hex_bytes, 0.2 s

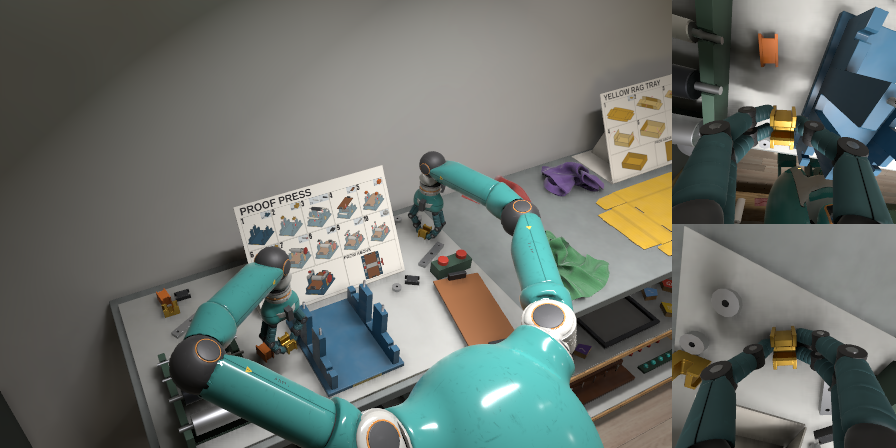R 262 1151 1400, 0 100 0, 82 0 -58, 22, tips 0 -20 146, 12 19 147, -12 19 147. L -115 1067 906, 7 100 -1, 78 -5 62, 19, tips 0 17 144, 12 -18 146, -12 -18 146. Base. Camera 1177, 0 63 78, 100 0 0

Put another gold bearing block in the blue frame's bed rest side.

8058017F7800800800F3C8008587B98007C87D28007C87D180594463B7877A1944F88800800800800800800800800800800800800
